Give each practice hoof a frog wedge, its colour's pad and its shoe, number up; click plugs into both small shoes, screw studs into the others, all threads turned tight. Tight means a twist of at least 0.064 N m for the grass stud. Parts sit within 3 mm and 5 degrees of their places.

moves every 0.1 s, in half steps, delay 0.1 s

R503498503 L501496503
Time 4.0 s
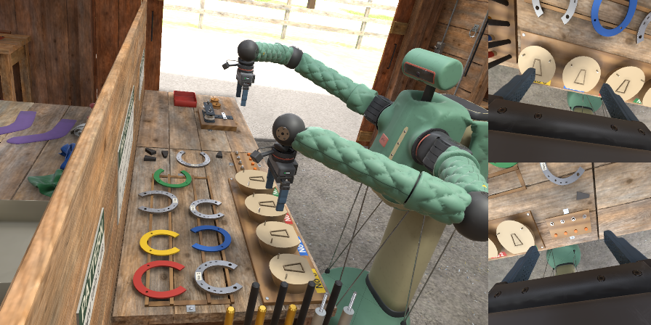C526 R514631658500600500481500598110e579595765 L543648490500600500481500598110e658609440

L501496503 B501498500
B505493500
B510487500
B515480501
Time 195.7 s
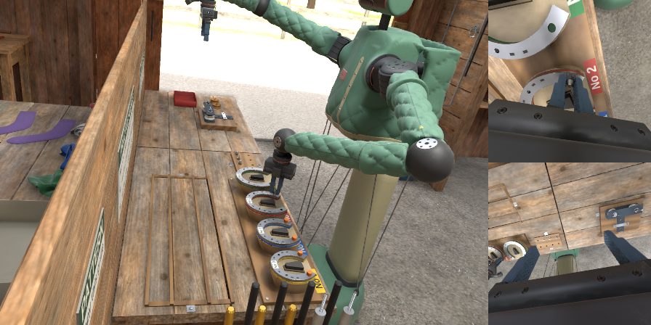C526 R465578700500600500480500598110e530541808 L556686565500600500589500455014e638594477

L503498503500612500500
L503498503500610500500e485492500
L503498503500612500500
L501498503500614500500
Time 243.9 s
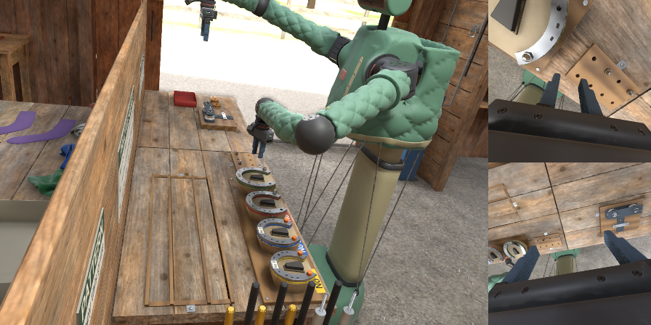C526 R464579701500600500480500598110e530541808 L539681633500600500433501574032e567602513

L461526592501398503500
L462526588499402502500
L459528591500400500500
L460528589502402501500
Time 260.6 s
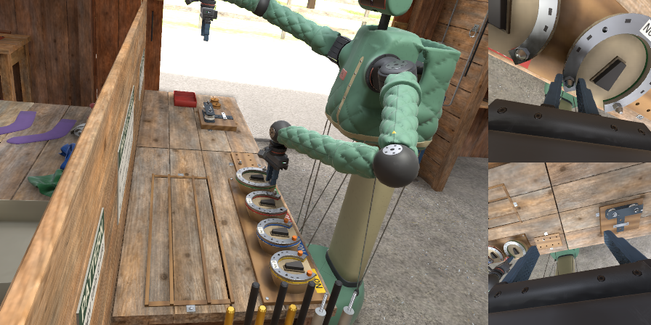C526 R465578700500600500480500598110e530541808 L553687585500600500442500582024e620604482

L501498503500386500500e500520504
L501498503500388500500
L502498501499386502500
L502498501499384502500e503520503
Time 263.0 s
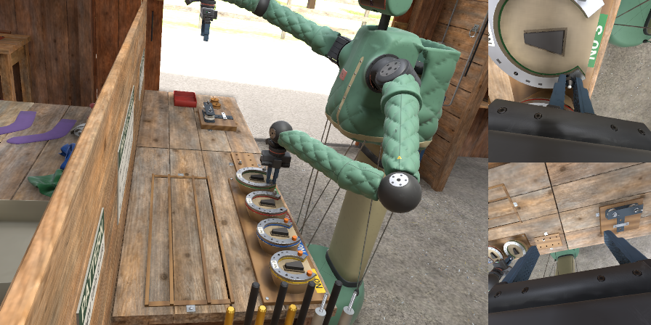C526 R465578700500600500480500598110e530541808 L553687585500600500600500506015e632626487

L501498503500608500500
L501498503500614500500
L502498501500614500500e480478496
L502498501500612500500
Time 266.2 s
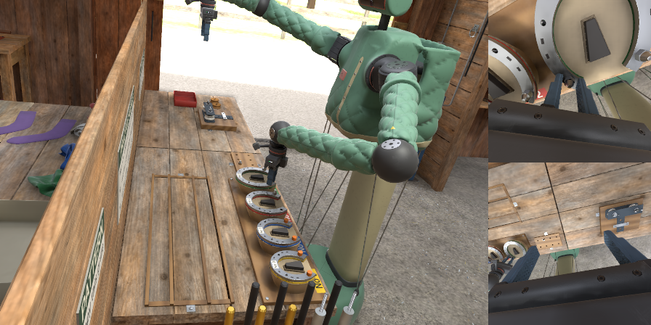C526 R465578700500600500480500598110e530541808 L553687585500600500542500591024e619600482

hold
L500498500500470500500
L502498501500426500500e496512505
L502498501500396500500
L502498501500386500500
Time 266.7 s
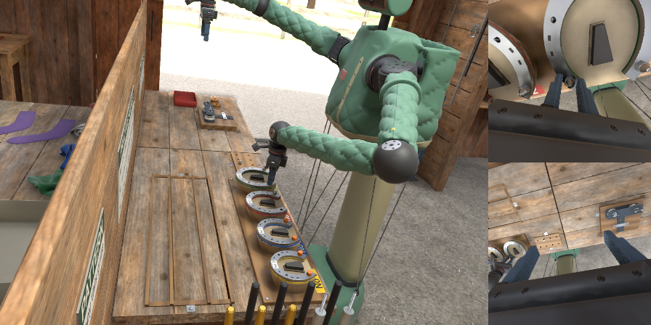C526 R465578700500600500480500598110e530541808 L553687585500600500519500598024e619601482

L501498503500382500500e498518506
L501498503500384500500
L502498501500384500500
L502498501500384500500
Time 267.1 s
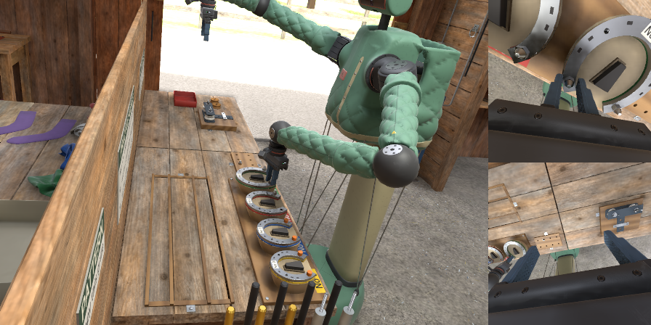C526 R465578700500600500480500598110e530541808 L553687585500600500440500580024e621604482

L502498501500384500500
L502498501500384500500e498516506
L502498501498386499500
L502496501497384501500
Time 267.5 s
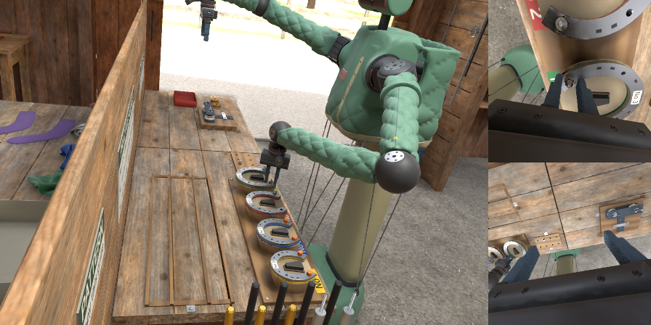C526 R465578700500600500480500598110e530541808 L553688585500600501400500509024e623608483

L502498501499386502500
L502498501500384500500
L504498501500384500500e502520505
L504498501500386500500
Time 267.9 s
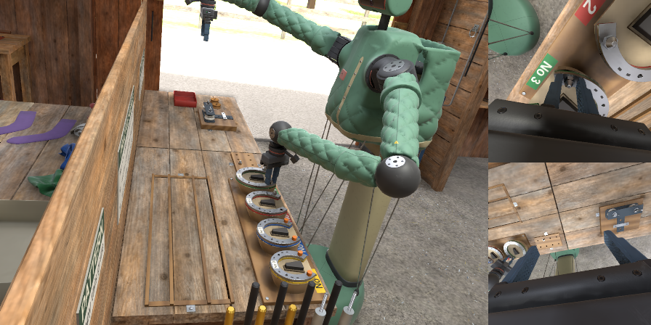C526 R465578700500600500480500598110e530541808 L553687585500600500427500432024e625613483

L502498501500386500500
L502498501500386500500
L502498501499382502500e501522507
L502498501499386502487
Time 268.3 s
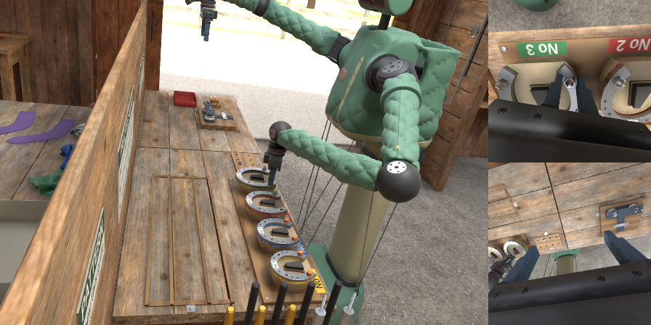C526 R465578700500600500480500598110e530541808 L553687585500600500502500400024e627617484

L502498501500414500500
L502498501500460500500
hold
hold
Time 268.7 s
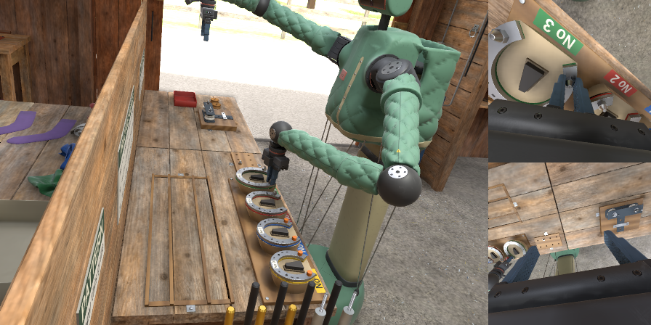C526 R465578700500600500480500598110e530541808 L553687585500600500557500418015e629620485

L502498501500530500496
L502498501500574500505
L502498501500604500500e481482499
L501498503500612500500
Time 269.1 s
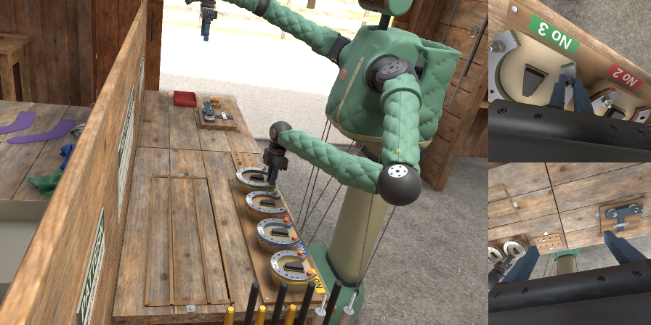C526 R465578700500600500480500598110e530541808 L553687585500600500536500407014e628619485

L501498503500614500500
L502498501500616500500e481482499
L502498501500614500500
L502498501499614502500
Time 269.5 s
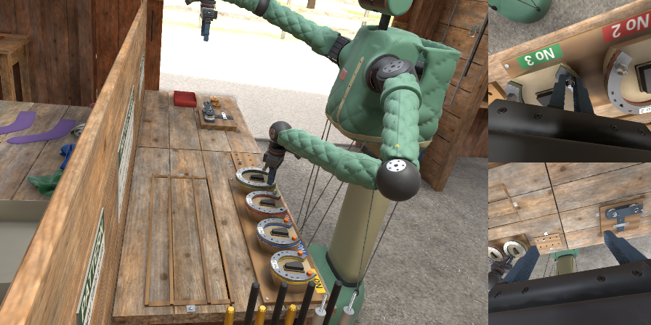C526 R465578700500600500480500598110e530541808 L553687585500600500456500410014e626614484

L501498503499616502500
L502498501500616500500e480482501
L502498501500616500500
L502498501500614500500
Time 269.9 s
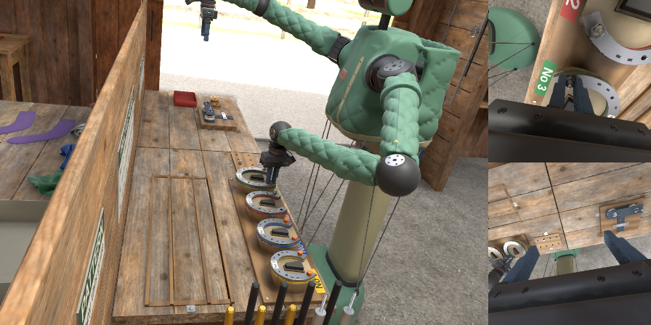C526 R465578700500600500480500598110e530541808 L553688585500600500407500463014e624610483

L504498501500614500500
L504498501500616500500e480482501
L504498501500616500500
L502498501500616500500
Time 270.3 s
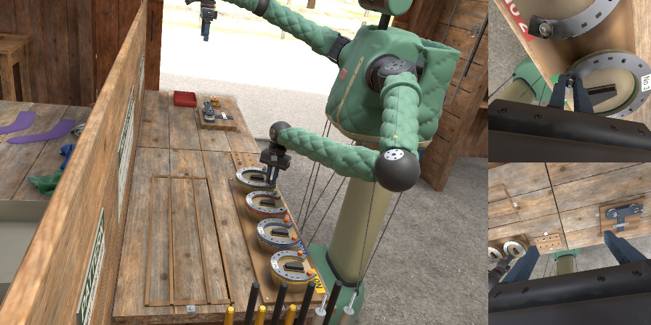C526 R465578700500600500480500598110e530541808 L553688585500600500415500553014e622606482

L502498501500614500500
L502498501500616500500e480482503
L502498501500588500500
L502498501500542500500
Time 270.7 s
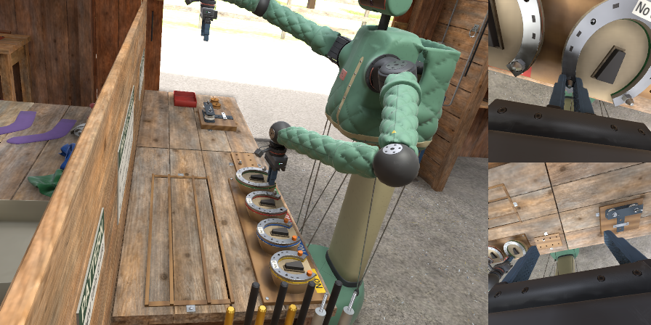C526 R465578700500600500480500598110e530541808 L553688585500600500482500598015e620602482

hold
hold
L501498503499502502513
hold
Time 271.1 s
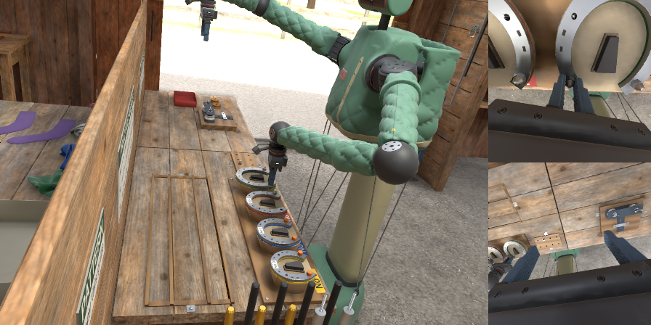C526 R465578700500600500480500598110e530541808 L553688585500600500500500600015e619601482

L501498503500500500500
hold
L502496501
L500480504500498500500
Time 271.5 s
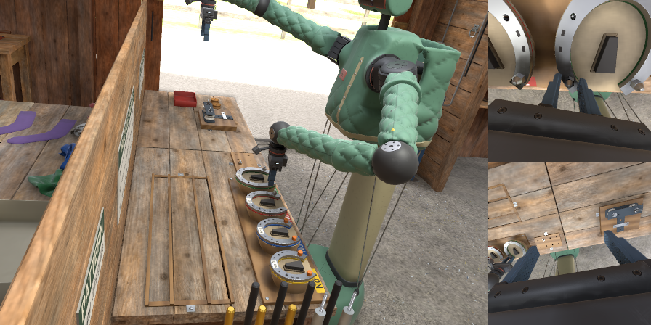C526 R465578700500600500480500598110e530541808 L553688585500600500500500600028e619602482

L497456512500494500504
L485450542500478500500
L468466580500458500500
L452480610500442500500e374542562
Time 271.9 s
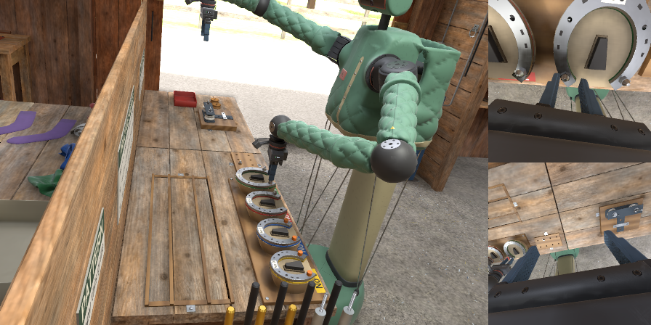C526 R465578700500600500480500598110e530541808 L552681589500600500494500600032e616601483

L445492620500436500500e366546576
L446498623500434500500e373554587
L448506624500432500500
L452518619499434502500
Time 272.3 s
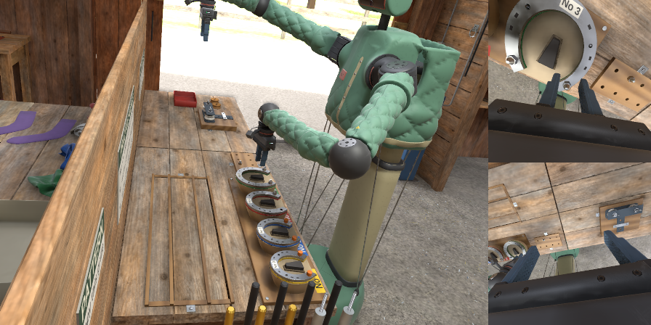C526 R464579700500600500480500598110e530541808 L540679613500600500451500587032e590610498

L454532615499436502500
L454546609499440502500
L458556599502444501500
L466554579502454501500
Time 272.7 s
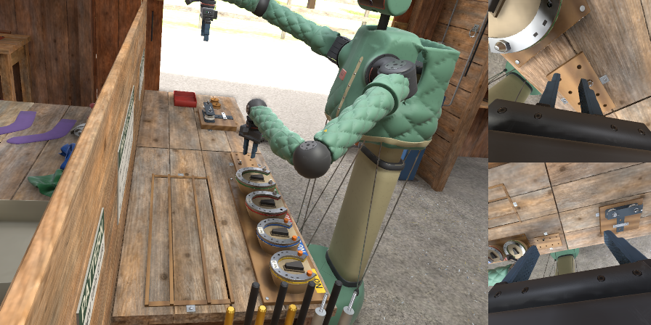C526 R465578701500600500480500598110e530541808 L530686637500600499417501556032e571625519

L477546551501468503500
L490530524501484503500
L500512506
hold
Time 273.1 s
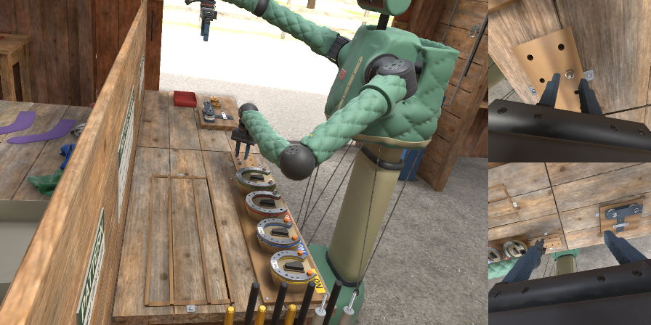C526 R464579701500600500480500598110e530541808 L524696650500600500406500534032e566635531

L503498499500500500500
hold
L501506498
L501520496500504500500
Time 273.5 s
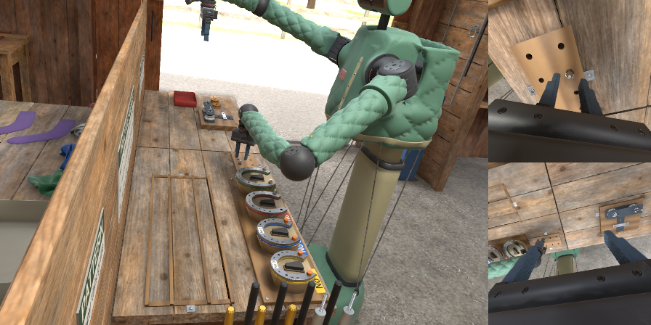C526 R465578701500600500480500598110e530541808 L524696650500600500406500533032e565635531

L503530497
L504530500
L503518499501502503500
L503508499
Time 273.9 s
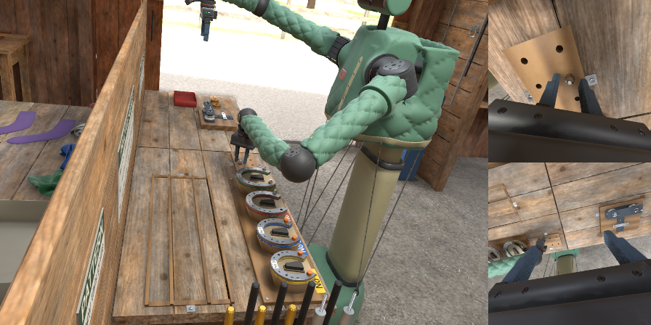C526 R464579701500600500480500598110e530541808 L524702650501600500406501535032e566637532

hold
L503498499500500500479
hold
hold
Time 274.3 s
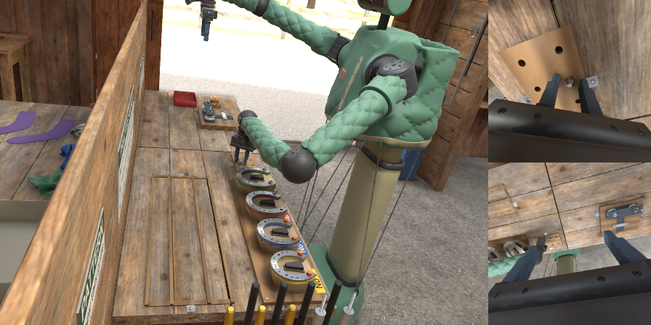C526 R465578701500600500480500598110e530541808 L524703650500600500407500536032e567638532

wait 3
L503496499500500500496
L503496499500500500505
hold
L503498497
hold
hold
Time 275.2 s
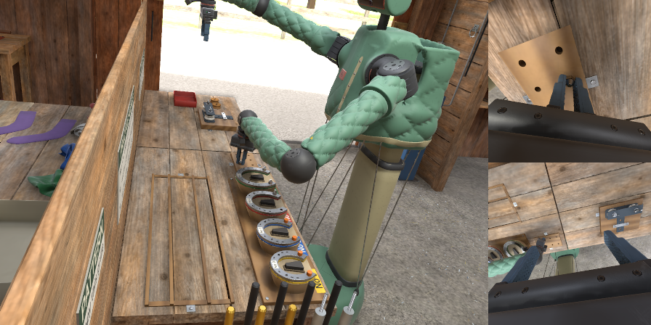C526 R464578701500600500480500598110e530541808 L524703650500600500407500536014e567637532

L501474496
L504448491500494500500
L514432460500468500500
L527428427500440500500
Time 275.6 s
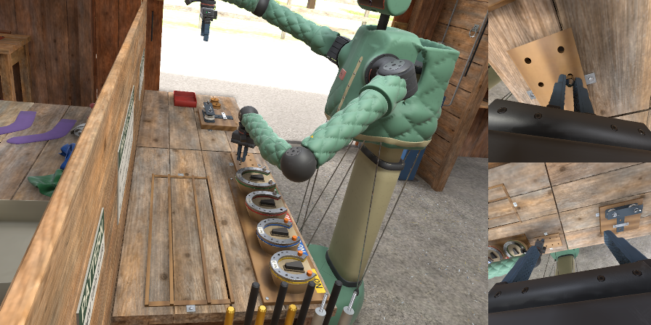C526 R464579701500600500480500598110e530541808 L525696649500600500405499532014e567636530

L535430402500424500500
L538430395500416500500
L540440391501410498500
L540450385499404497500
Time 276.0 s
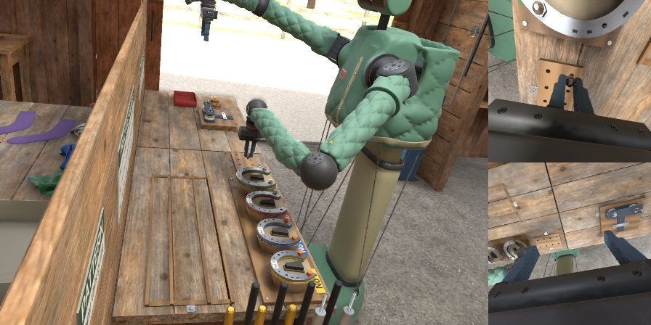C526 R465578700500600500480500598110e530541808 L530684631499600500401499484014e580632515

L539466382498400499500
L541482381498400499500
L542494379500400500500e614470430
L543498377500400500500
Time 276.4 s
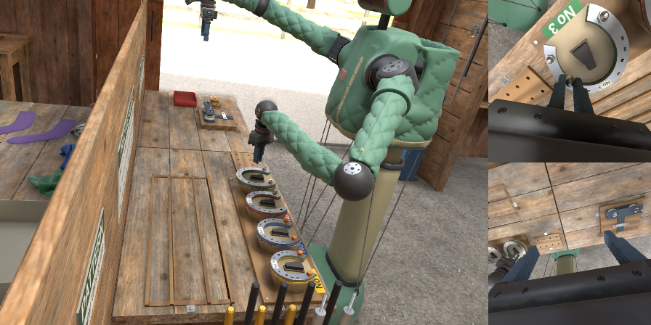C526 R465579701500600500480500598110e530541808 L540676604500600500443500418014e602628498

L542498379500400500500
L543498377500398500500
L541498381500400500500
L541498381498400499500
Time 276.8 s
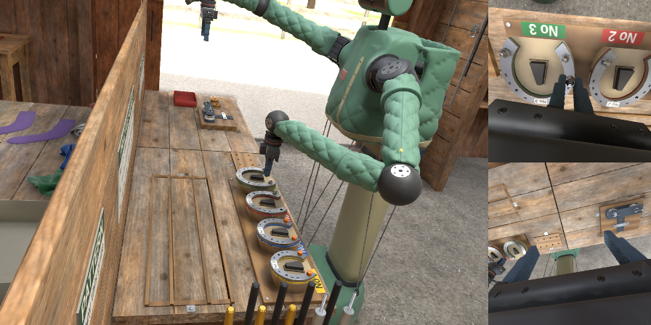C526 R465578700500600500480500598110e530541808 L548676578500600501512501401014e629619485

L540498380498400499500
L540498380498400499500e595424472
L539502386500402500500e586422479
L538510395500410500500
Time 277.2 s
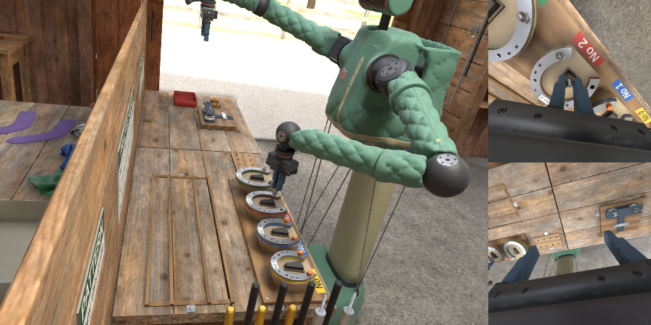C526 R465578700500600500480500598110e530541808 L556677553500600500575500434014e652603477

L526526431500440500500
L513538467498470499500
L505528493498490499500
L500510500
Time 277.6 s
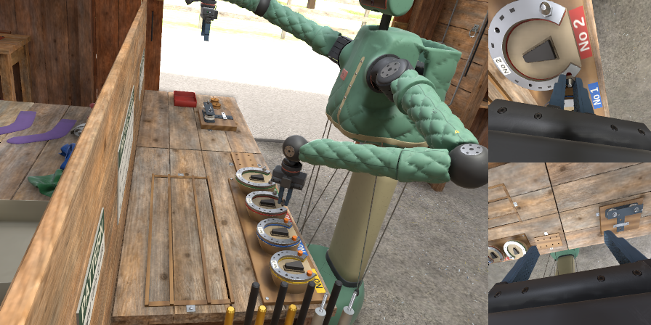C526 R465578700500600500480500598110e530541808 L561682540500600500594500465014e664593475

hold
hold
hold
hold
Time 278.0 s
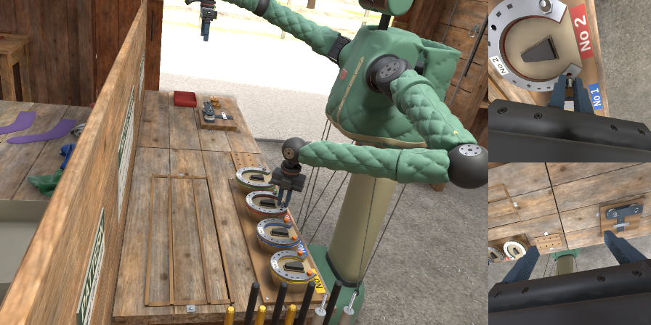C526 R465578700500600500480500598110e530541808 L561684540500600500594500467014e664594475

hold
L500496504
hold
hold
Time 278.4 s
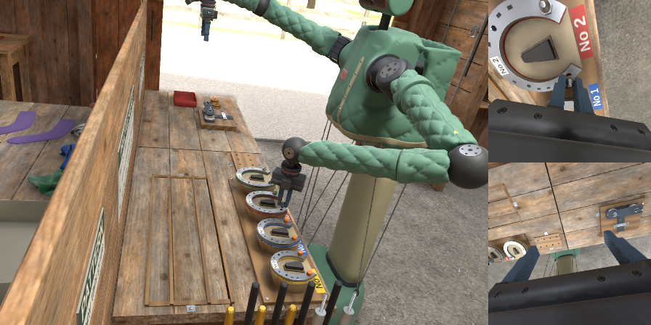C526 R465578700500600500480500598110e530541808 L561683540500600500594500466014e664594475

hold
hold
L502502501
L500508500
L500514500
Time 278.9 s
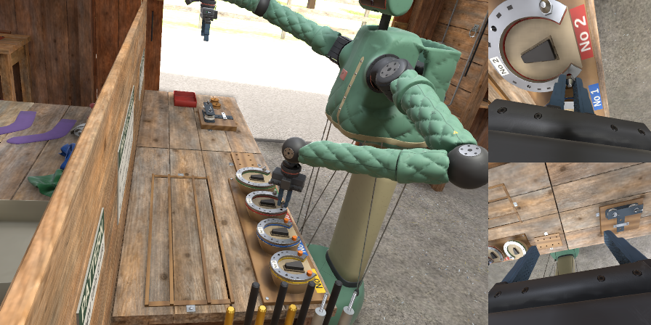C526 R465578700500600500480500598110e530541808 L561684540500600500594500466014e664594475

L501512503
L501506503
hold
hold
L502498501499544502500
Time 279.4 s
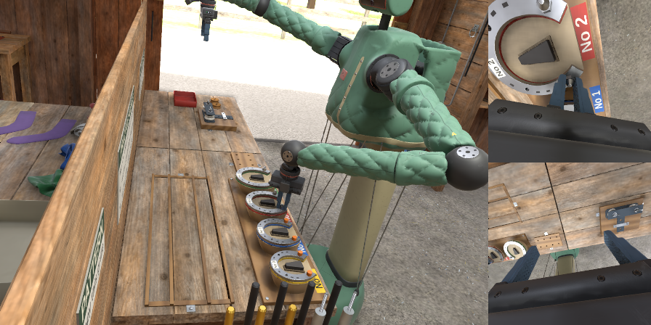C526 R465578700500600500480500598110e530541808 L560686540500600500594500466014e663595475

L501500503500590500500
L501500503500610500500
L501498503500610500500
L501498503500612500500
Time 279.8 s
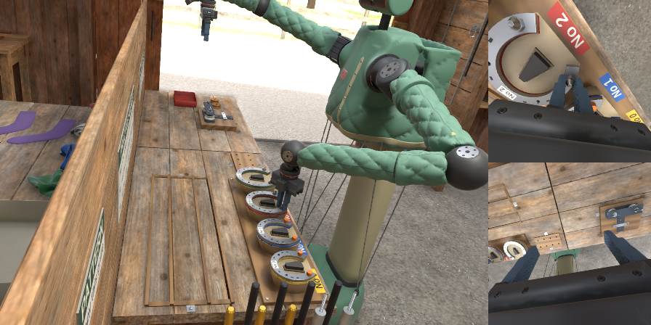C526 R465578700500600500480500598110e530541808 L560686540500600500566500425014e663595475

L501498503500612500500
L501498503500612500500
L501498503500612500500
L503498503500612500500e487502499
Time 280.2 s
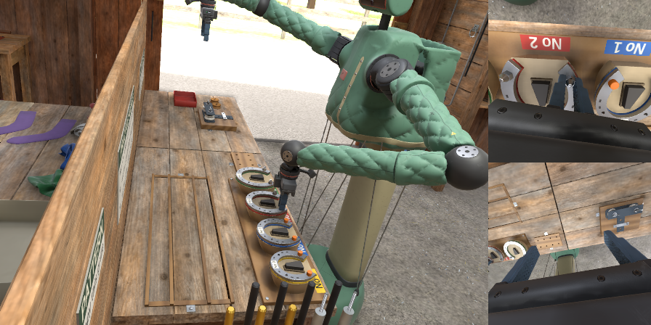C526 R465578700500600500480500598110e530541808 L560686540500600500491500400014e663595475

L503498503500612500500
L503498503500612500500
L503498503500610500500
L504498501500612500500
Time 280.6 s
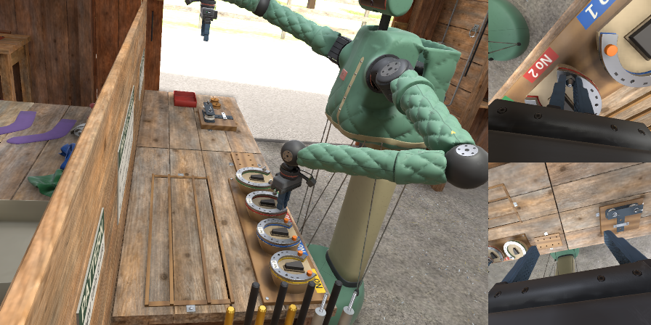C526 R465578700500600500480500598110e530541808 L560687540500600500422500438014e662594475

L504498501500612500500
L504498501500614500500
L503498503500612500500
L503498503500610500500
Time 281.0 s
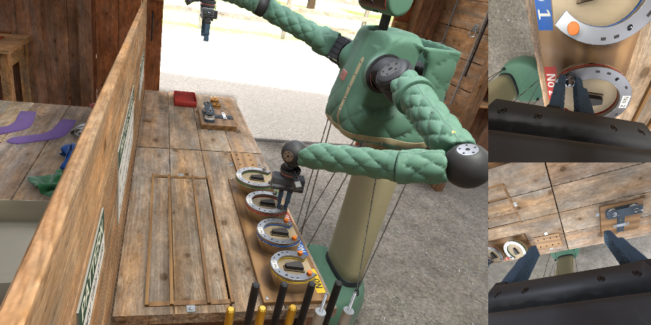C526 R465578700500600500480500598110e530541808 L560687540500600500400500505014e662594475

L503498503500612500500e485502500
L503498503500614500500
L503498503500610500500
L503498503500612500500
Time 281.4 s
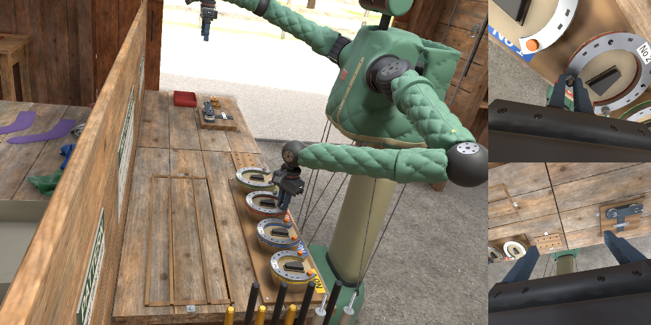C526 R465578700500600500480500598110e530541808 L561687540500600500442500581014e662592475

L501498503500602500510
L501498503500568500500
L502498501500526500500
hold
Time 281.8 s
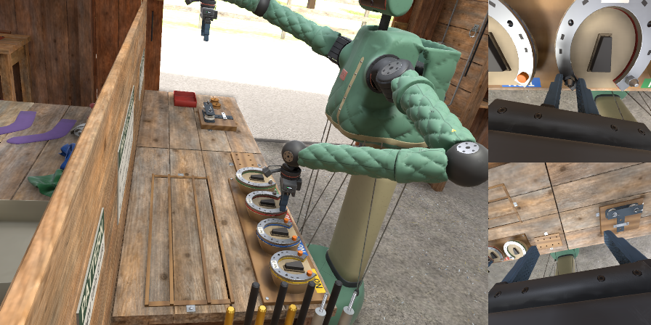C526 R465578700500600500480500598110e530541808 L561687540500600500506500600024e662592475

L502496501500492500500
L501496503500454500500
L501496503500412500500
L500498504500388500500
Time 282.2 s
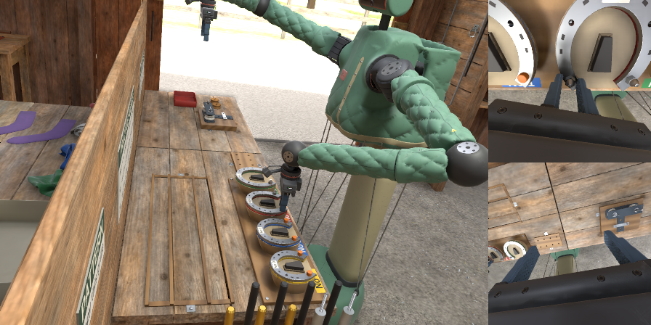C526 R465578700500600500480500598110e530541808 L561687540500600500504499600024e662592475

L500498504500384500500
L503498503498384499500
L501496503498384499500e487510501
L501496503500388500500
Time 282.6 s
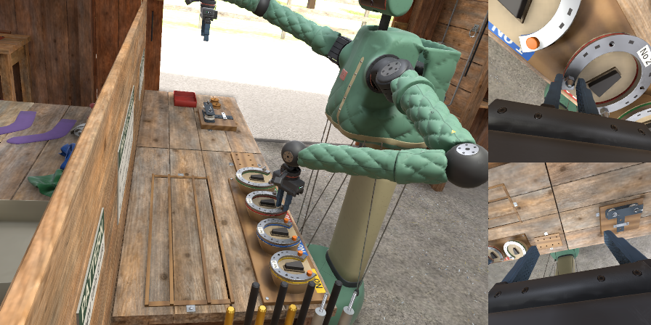C526 R465578700500600500480500598110e530541808 L561687541500600500424500565024e662594475

L499496502499388502500
L501496503499386502500
L501498503500386500500
L501498503500386500500
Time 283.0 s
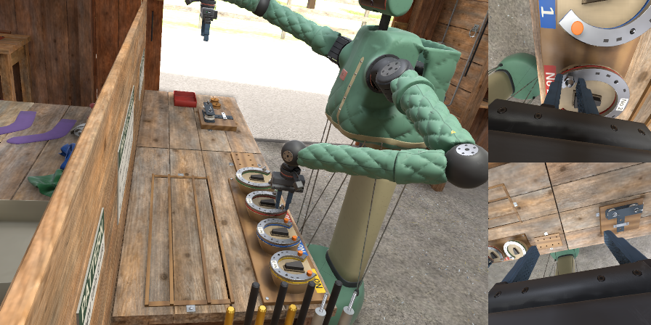C526 R465578700500600500480500598110e530541808 L561687541500600500401500488024e662594475

L499496502500384500500
L502496501500384500500
L500496500500384500500e491508501
L502498501500386500500
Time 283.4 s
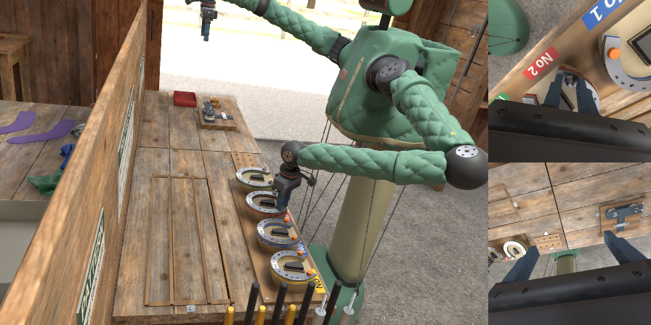C526 R465578700500600500480500598110e530541808 L560687541500600500434500425024e662595475

L502498501500386500500
L502498501500388500500
L502496501500386500500
L502496501498386499500
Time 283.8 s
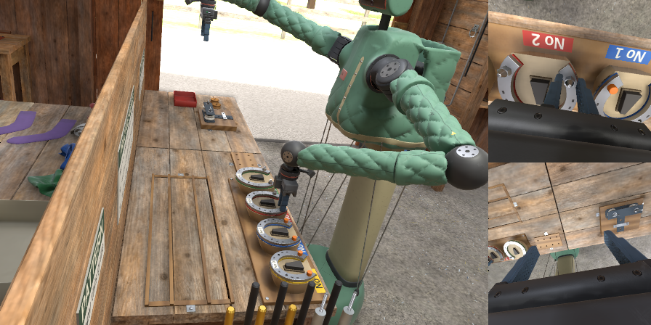C526 R465578700500600500480500598110e530541808 L560687540500600501521501402024e663595475

L504496501498386499500
L504498501500384500500e491506501
L504496501500386500500
L501496503500388500500
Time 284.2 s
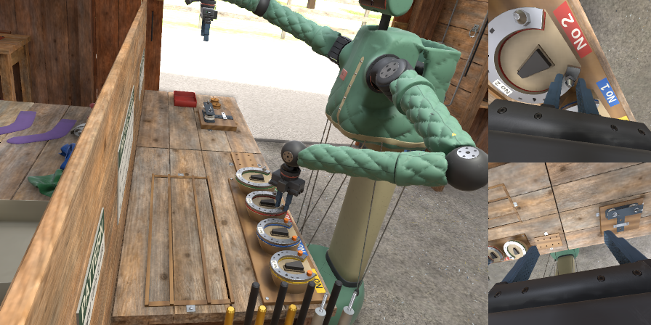C526 R465578700500600500480500598110e530541808 L561687540500600500587500450024e663595475

L503498503500386500500
L504498501500388500487
L504496501498424499500
L501496503498468499500
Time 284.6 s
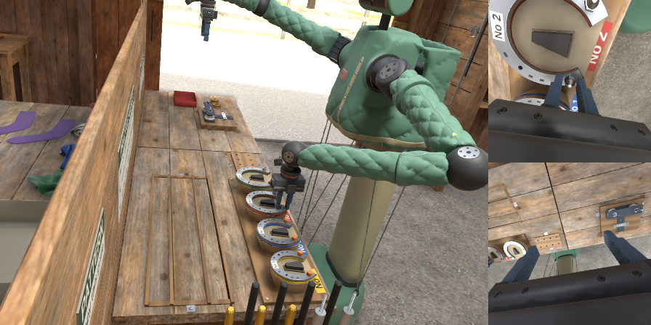C526 R465578700500600500480500598110e530541808 L561687540500600501596500529024e664596475

hold
L501496503500502500500
L501496503500538500500
L501496503500582500496
